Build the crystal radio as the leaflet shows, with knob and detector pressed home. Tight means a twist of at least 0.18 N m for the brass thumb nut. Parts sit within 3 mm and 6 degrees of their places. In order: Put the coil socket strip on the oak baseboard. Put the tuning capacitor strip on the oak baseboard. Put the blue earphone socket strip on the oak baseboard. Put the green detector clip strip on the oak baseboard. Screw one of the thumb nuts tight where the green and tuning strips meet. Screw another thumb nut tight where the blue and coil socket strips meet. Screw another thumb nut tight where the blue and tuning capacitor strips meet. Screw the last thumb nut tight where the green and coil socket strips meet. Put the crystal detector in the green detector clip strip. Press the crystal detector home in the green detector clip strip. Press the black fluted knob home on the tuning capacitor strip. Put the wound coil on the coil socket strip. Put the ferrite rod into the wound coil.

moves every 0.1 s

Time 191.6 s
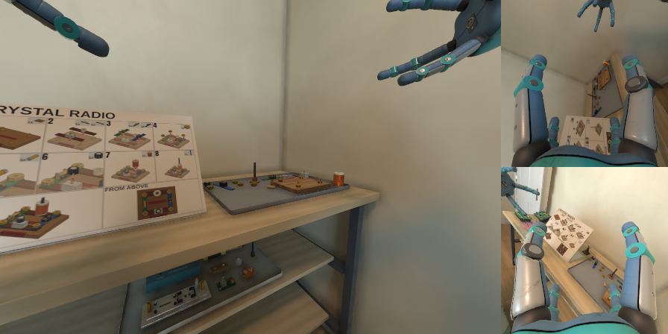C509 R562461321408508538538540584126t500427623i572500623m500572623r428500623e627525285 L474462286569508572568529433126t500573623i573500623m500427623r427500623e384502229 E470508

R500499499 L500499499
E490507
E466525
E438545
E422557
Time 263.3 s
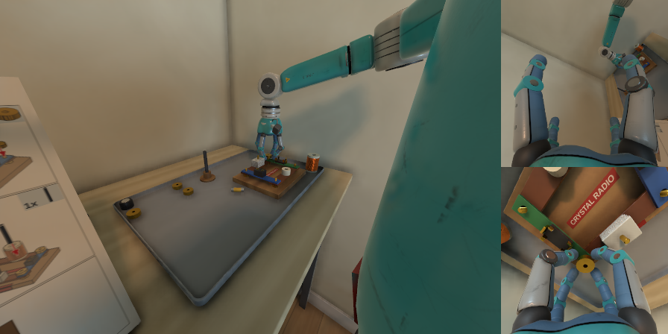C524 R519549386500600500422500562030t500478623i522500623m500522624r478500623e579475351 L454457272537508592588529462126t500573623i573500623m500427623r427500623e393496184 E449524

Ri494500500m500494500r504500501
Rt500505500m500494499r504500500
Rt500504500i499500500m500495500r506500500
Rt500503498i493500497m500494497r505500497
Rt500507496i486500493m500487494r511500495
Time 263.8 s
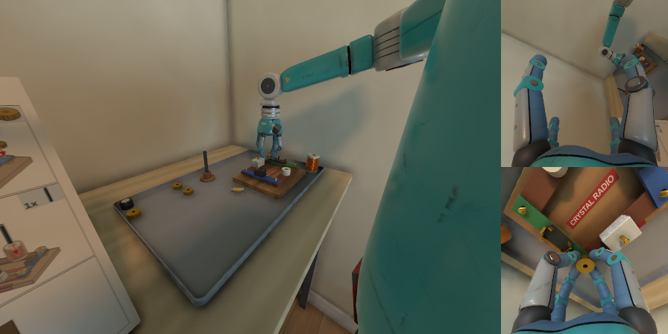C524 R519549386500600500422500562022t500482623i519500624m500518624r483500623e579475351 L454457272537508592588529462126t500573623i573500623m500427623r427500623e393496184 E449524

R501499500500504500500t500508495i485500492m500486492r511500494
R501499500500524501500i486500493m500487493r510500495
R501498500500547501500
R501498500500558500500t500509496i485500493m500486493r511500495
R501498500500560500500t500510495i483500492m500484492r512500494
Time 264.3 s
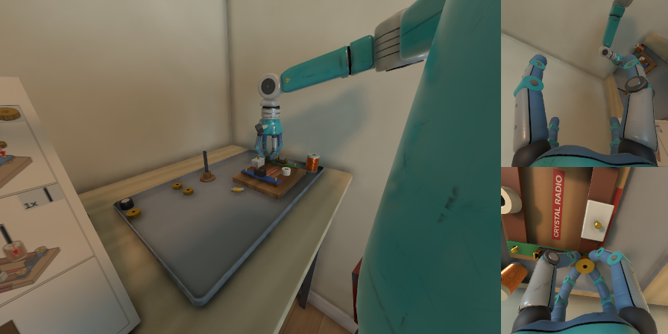C524 R519549386500600500479500598020t500483622i518500623m500517623r484500622e579475350 L454457272537508592588529462126t500573623i573500623m500427623r427500623e393496184 E449524

R500498500500560501500t500508497i487500494m500488494r509500496
R500498500500560501500
R500498500500560501500t500509496i485500493m500486493r511500495
R500498500500561501500t500511495i484500492m500485492r513500494
R500498500499560501500t500512494i482500491m500483491r514500492
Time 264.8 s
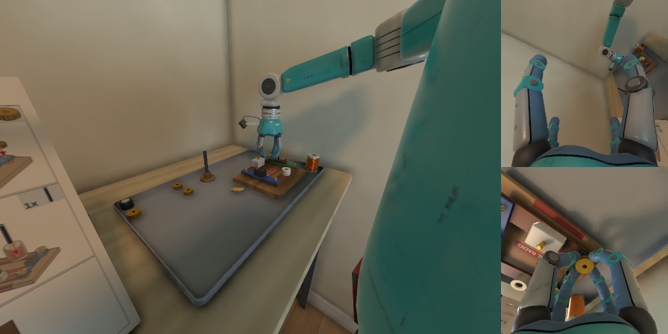C524 R519549386499600500579500562020t500483623i517500623m500516623r484500622e580476350 L454457272537508592588529462126t500573623i573500623m500427623r427500623e393496184 E449524

R500498501499561501500e498497501
R500498500500560500500t500510495i485500493m500485493r512500494
R501498500500561500500t500508496i487500494m500487494r510500495
R501498500500560501500i488500494m500488494r509500496
R501498500500561501500
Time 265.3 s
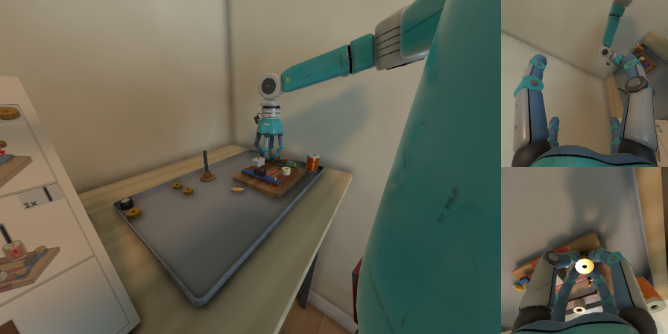C524 R519549386499600500590501456020t500483623i517500623m500517623r483500622e579475350 L454456272537508592588529462126t500573623i573500623m500427623r427500623e393495184 E449524

R501498499499560500500
R500499499499560501500
R500499499500560501500
R500498499500560500500
R500498499499561500500
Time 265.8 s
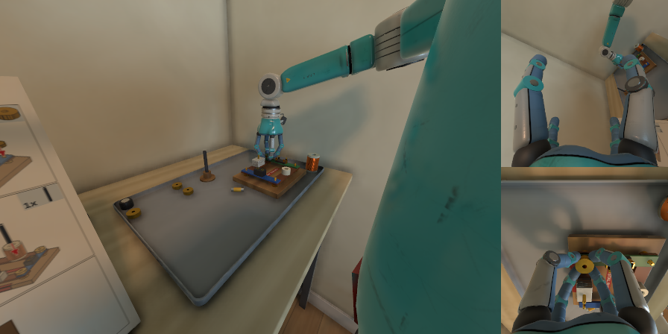C524 R519549386500600500501500400020t500483623i518500623m500517623r484500622e579475350 L454456272537508592588529462126t500573623i573500623m500427623r427500623e393495184 E449524

R500498499499561501500
R500498499500560501500
R500498499500560500500t500509496i487499494m500487494r510499496
R500499499499561501500i488499494m500488494r509499496e500497500
R500499499499561501500i488499495r509499496
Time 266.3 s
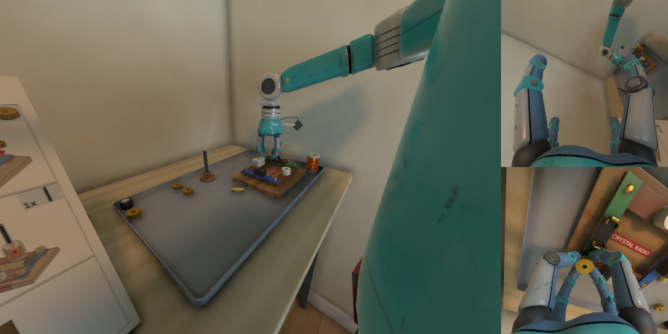C524 R519549386499600500410499456020t500483623i517500623m500517623r484500622e579475350 L454456272537508592588529462126t500573623i573500623m500427623r427500623e392495184 E449524

R500498499500560501500i487499494m500487494r510499495
R500498499500556500500i488499495m500488495r509499496
R500498499500535500500t500510495i486499493m500486493r511499495
R500498499500514501500t500511494i484499492m500484492r513499493
Rt500512494i482499491m500483491r515499493
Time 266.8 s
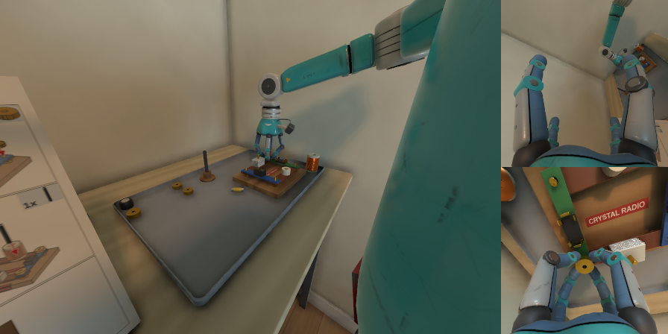C524 R519549386499600500402499520020t500483622i517500623m500517623r484500622e579475350 L454456272537508592588529462126t500573623i573500623m500427623r427500623e392495184 E449524

Rt500510495i485499493m500485492r512499494
Rt500506497i491499496m500491496r507499497
Rt500502499i497500499m500497499r502500499
Rt500499500i501500500m500501500r499500500
Rt500498500i502500500m500502500r498500500
Rt500497500i503500500m500503500r497500500
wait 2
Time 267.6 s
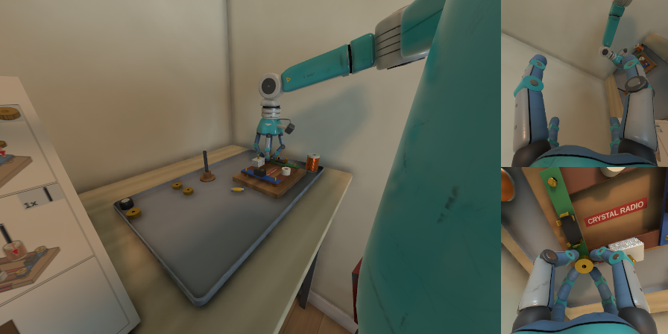C524 R519549386499600500402499520027t500479623i521500623m500520623r480500623e579474350 L454456272537508592588529462126t500573623i573500623m500427623r427500623e393495184 E449524

Ri502500500m500502500r499500500
R501498500500496499500t500499500m500502500r498500500
R501493499500477499500
R500489499500456499500
R500491499500446499500t500499501r499500501
R500495499500444500500
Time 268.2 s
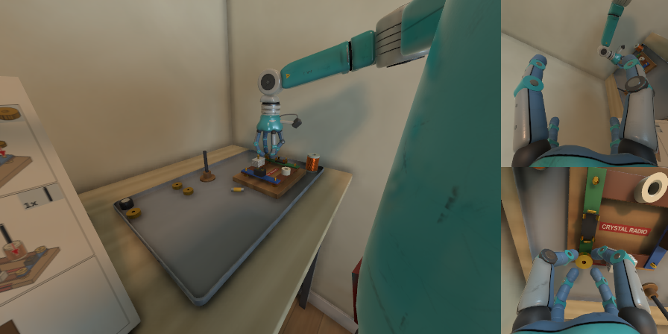C524 R519546386500600500406500466030t500478623i522500623m500522623r478500623e579474351 L454456272537508592588529462126t500573623i573500623m500427623r427500623e392495184 E449524

R500498499500444500500t500499500
R501499500500443500500
R501499500500443500500
R501499500500444500500
R501499499501444500500
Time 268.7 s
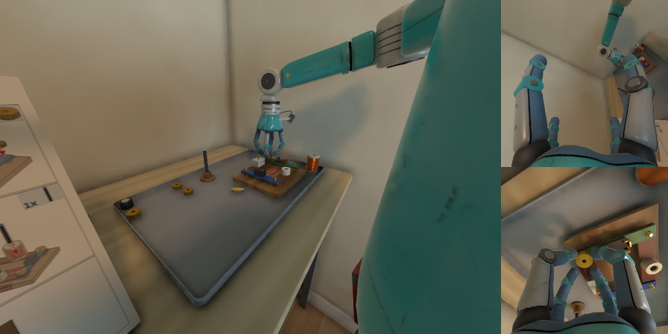C524 R519546386500600499482499402031t500477623i522500623m500522623r478500623e580474350 L454456272537508592588529462126t500573623i573500623m500427623r427500623e393495184 E449524

R501499499501444500500
R500498500500444500500
R500498500500443499500e498497501
R500499499501444500500
R501499499500444500500
